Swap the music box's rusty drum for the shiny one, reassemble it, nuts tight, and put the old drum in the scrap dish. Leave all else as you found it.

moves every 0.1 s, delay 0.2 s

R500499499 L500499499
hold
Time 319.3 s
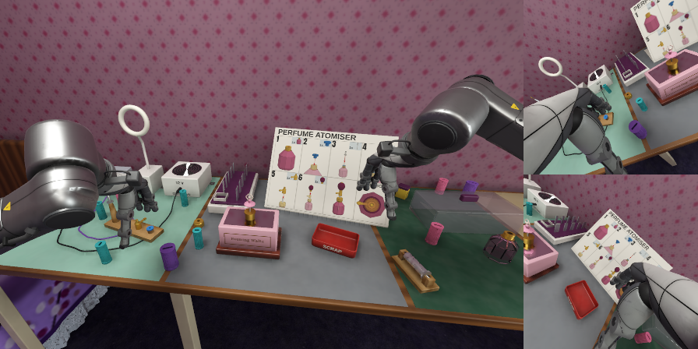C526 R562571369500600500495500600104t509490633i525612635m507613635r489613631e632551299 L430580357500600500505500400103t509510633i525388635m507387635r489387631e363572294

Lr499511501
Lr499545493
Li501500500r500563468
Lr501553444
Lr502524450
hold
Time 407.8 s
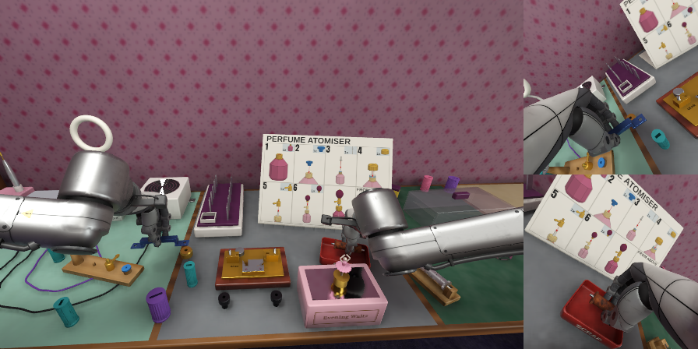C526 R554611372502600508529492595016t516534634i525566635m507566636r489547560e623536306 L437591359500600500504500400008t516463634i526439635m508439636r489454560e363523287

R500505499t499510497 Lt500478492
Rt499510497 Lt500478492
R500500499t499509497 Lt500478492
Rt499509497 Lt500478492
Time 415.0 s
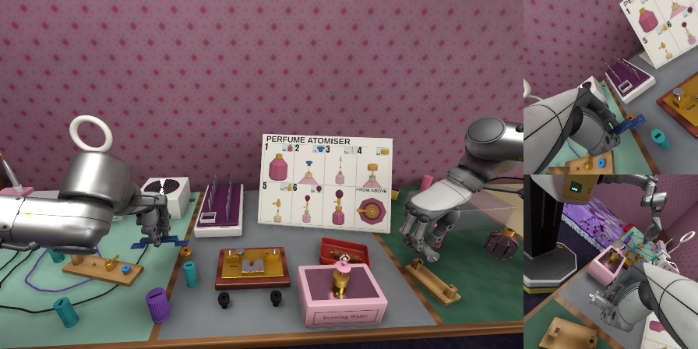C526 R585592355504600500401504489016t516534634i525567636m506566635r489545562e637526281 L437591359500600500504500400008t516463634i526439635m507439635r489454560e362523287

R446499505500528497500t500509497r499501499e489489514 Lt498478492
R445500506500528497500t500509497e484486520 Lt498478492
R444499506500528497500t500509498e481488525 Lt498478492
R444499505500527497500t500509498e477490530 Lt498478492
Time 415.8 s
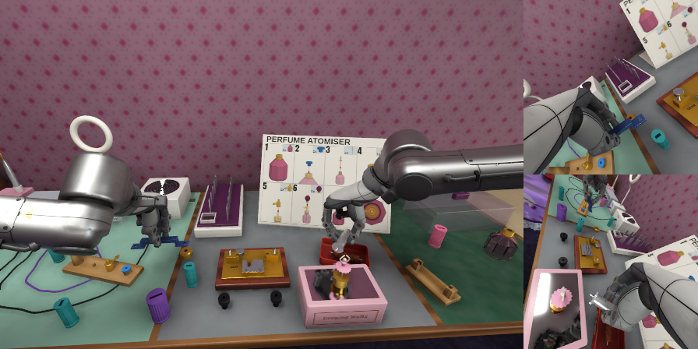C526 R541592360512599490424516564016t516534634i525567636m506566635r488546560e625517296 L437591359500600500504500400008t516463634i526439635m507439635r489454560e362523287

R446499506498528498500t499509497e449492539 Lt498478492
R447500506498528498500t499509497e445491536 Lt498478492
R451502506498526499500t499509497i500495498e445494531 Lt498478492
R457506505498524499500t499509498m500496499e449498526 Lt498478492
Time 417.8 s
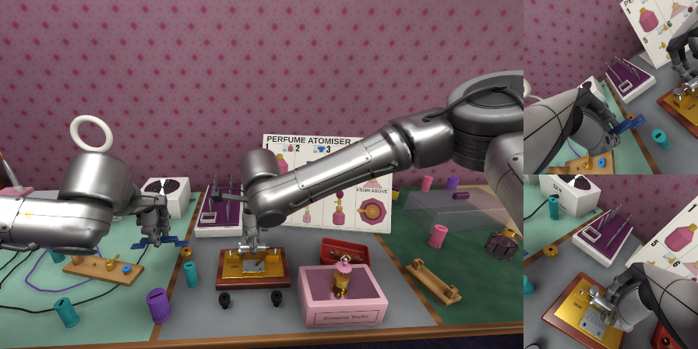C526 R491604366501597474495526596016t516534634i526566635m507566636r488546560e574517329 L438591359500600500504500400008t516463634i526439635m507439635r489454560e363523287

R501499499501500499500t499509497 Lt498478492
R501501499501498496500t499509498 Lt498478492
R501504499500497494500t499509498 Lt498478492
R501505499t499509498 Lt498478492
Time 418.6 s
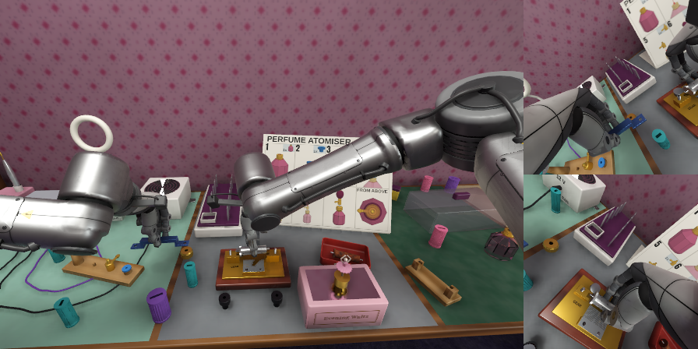C526 R492606366507596474494526596016t516534634i526566635m507566636r488546560e571517329 L438591359500600500504500400008t516463634i526439635m507439635r489454560e363523287

R501504499500500504500t499509497 Lt498478492
R502505499500500504500t499509498 Lt498478492
R502505499500500503500t499509498 Lt498478492
R501505499t499509498 Lt498478492
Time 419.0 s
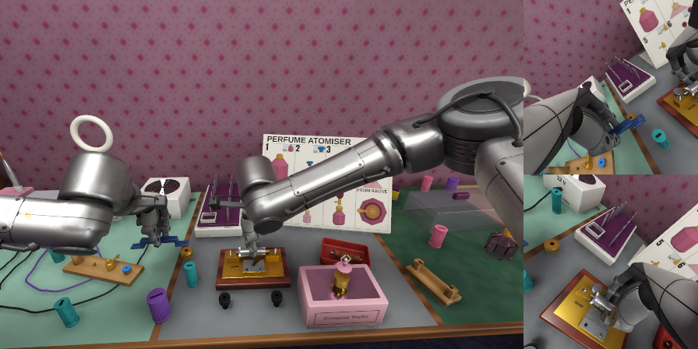C526 R491608366504597474494526596016t516534634i526566635m507566636r488546560e572519330 L438591359500600500504500400008t516463634i526439635m507439635r489454560e363523287

R501504499t499509497 Lt498478492
Rt499510497m500496498 Lt498478492
Rt499509497 Lt498478492
Rt499509498 Lt498478492
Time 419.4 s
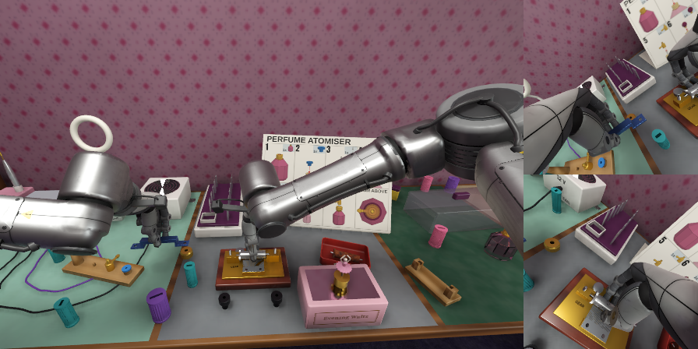C526 R491610366503597474493526596016t516534634i526566635m507566636r488546560e573521330 L438591359500600500504500400008t516463634i526439635m507439635r489454560e363523287

Rt499509498 Lt498478492
R501499499t499506498i499497499m500497499 Lt498478492
Rt500502500i500499500m500499500 Lt498478492
Rt500500499i500501500m500501500 Lt498478492
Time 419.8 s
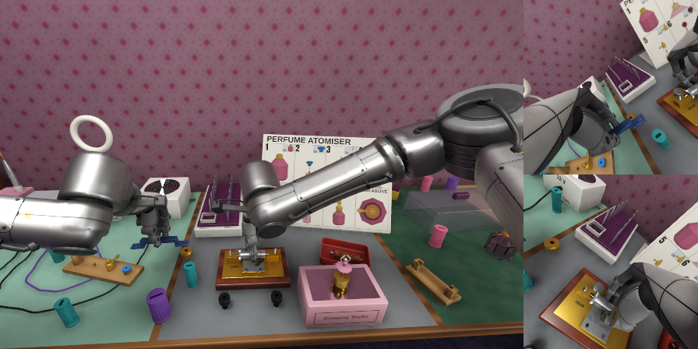C526 R491610366503597474493526596016t516534634i526566635m507566635r488546560e573521330 L438591359500600500504500400008t516463634i526439635m507439635r489454560e363523287

Rt500499500 Lt498478492
Ri500501500m500501500 Lt498478492
Rt500499500i500501500m500501500 Lt498478492
Rt500497500i500504500m500504500 Lt498478492
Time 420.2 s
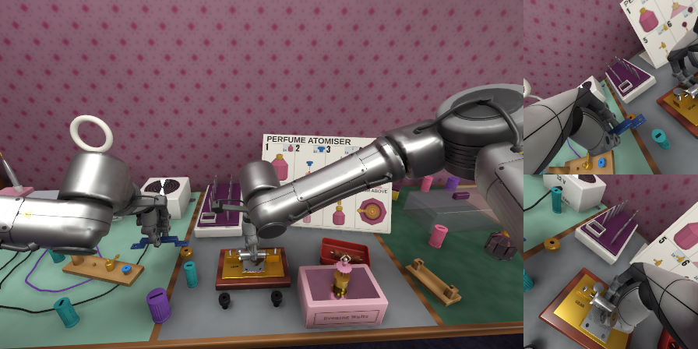C526 R491610366503597474493526596019t516532634i526567635m507567636r488546560e573521330 L438591359500600500504500400008t516463634i526439635m507439635r489454560e363523287

Rt499495500i500506500m500507500r500499504 Lt498478492
Rr501497507 Lt498478492
Rr501497507 Lt498478492
Rr500499506 Lt498478492
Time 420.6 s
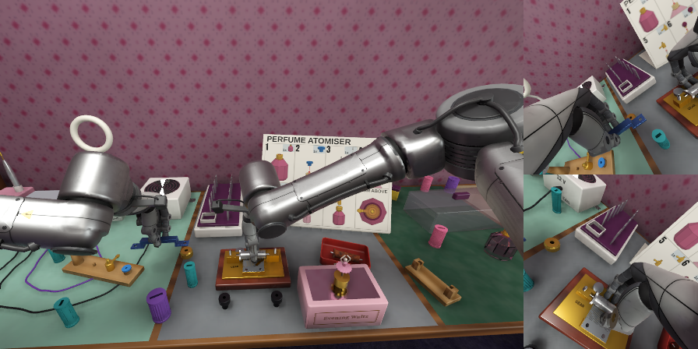C526 R491610366503597474493526596028t515529634i526572635m507572636r488545562e573521330 L438591359500600500504500400008t516463634i526439635m507439635r489454560e363523287

Rr500500504 Lt498478492
R501496499r500500503 Lt498478492
R501485499 Lt498478492
R502473499r500500501e501483493 L504499499t498478492
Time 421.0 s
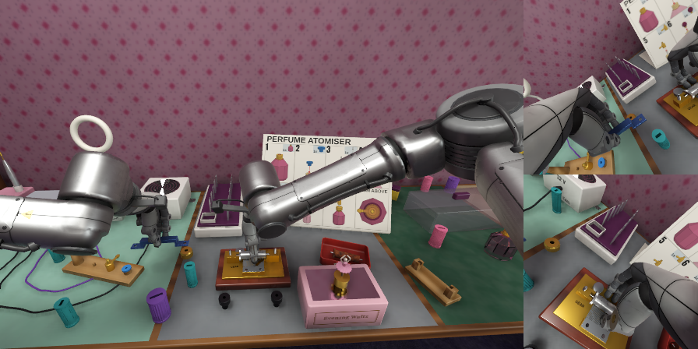C526 R491610366503597474493526596031t515527634i526574635m507574636r489543570e573521330 L438591359500600500504500400008t516463634i526439635m507439635r489454560e363523287

R507463498501497500500 L514499500t498478492
R516462497502493500500 L527500502t498478492
R531470497504487501500 L541501504501500501500t498478492
R544482497506481502500 L550502506t498478492e536498540
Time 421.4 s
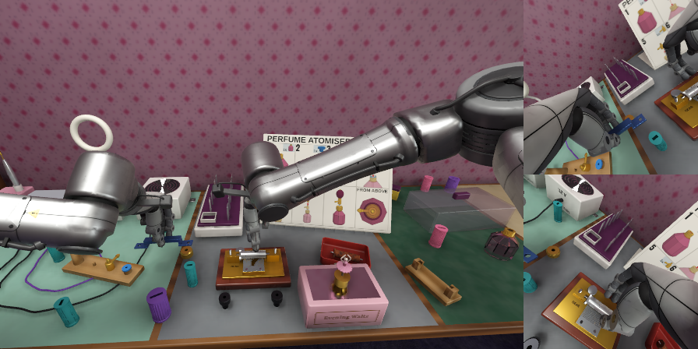C526 R493598366503597475490525596031t515527634i526574635m507574636r489543571e575515328 L441591359500600500504500400008t516463634i526439635m507439635r489454560e364523289

R554491496507477502500 L555501506501500502500t498478492
R558497495507475503500e564509469 L555501506t498478492i498510497
R558499495506474504500e563511463 L555502505501500501500t498478492
R557498495506474504500e558511459 L553502505t498478492m499512494
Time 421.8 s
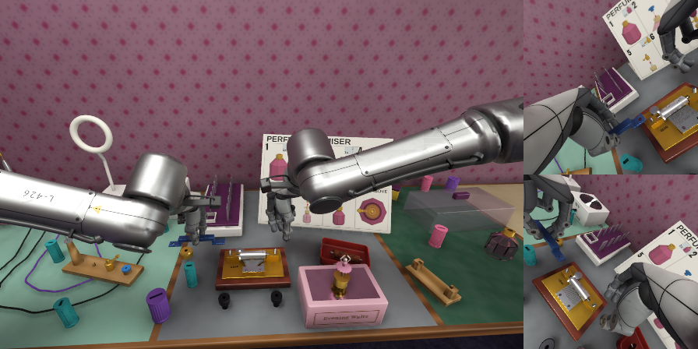C526 R511592365507599486463516592031t515527634i526574635m507574636r489543571e595512319 L461592362498600501504501400008t516463634i526439635m507439635r489454560e378522304

R556498495506475505500e550510458 L547502504502501501500t498478492
R551499496505477505500 L539503504t498478492i497510496
R540498497504481504500 L527505502t498478492
R528499498503487502500 L516508501t498478492m498511494
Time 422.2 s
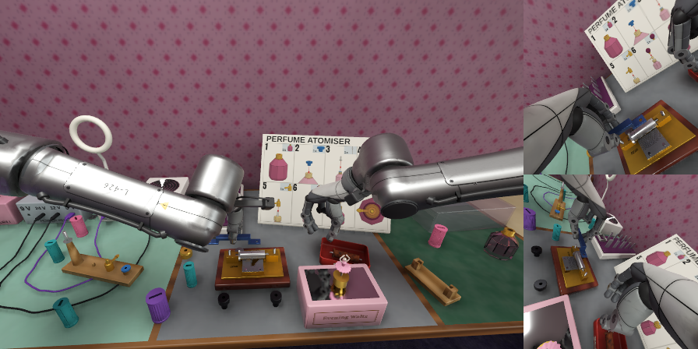C526 R535591364503600497431504573031t515527634i526574635m507574636r489543571e620517301 L482594364496600502504503400008t516463634i526439636m508439635r489454560e397523317

R513498499501493501500 L508508501t498478492
L506507500t498478492
L506506500t498478492
L506505500t498478492
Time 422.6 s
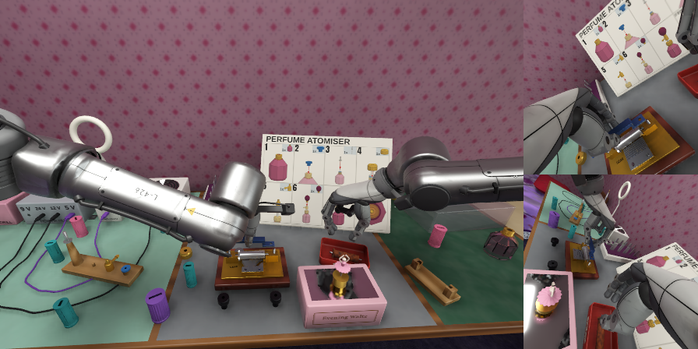C526 R545591364499600501420499560031t515527634i526574635m507574636r489543571e629519291 L489597365496600503504503400008t516463634i525438636m507439635r489454560e405525322

L503503499t498478492
Lt498478492
Lt498478492
L499498499t497478492
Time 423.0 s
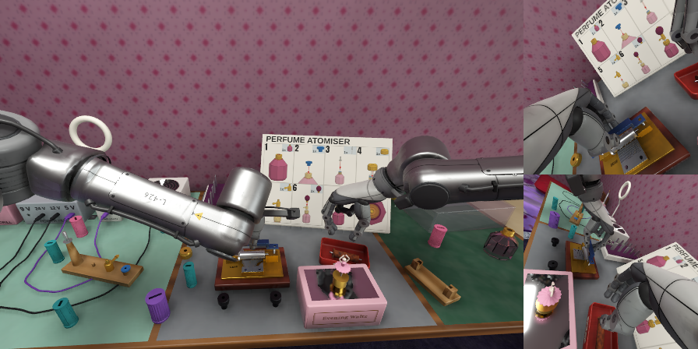C526 R545591364499600500420499560031t515527634i526574635m507574636r489543571e629518291 L491600366496600503504503400008t516463634i525438636m506439635r489454560e407527324

Lt497478492
Lt497478492
R499500498 L498498499t497478492m500511495
R498500498 Lt497478492
Lt497478492
